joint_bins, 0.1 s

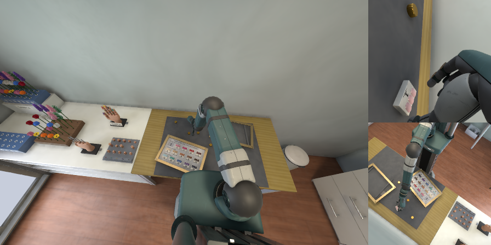R joints -17 76 91 -40 -45, 659 165 50, 49 -30 -82, 62 78 9, 37, tips 15 11 124, 15 83 126, 7 44 74. Torso joints 807. Base. Camera 11 181 967, 56 6 -83, 11 -99 0

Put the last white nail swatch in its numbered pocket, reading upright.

128 131 126 127 122 99 128 128 128 128 128 128 128 128 128 128 128 128 128
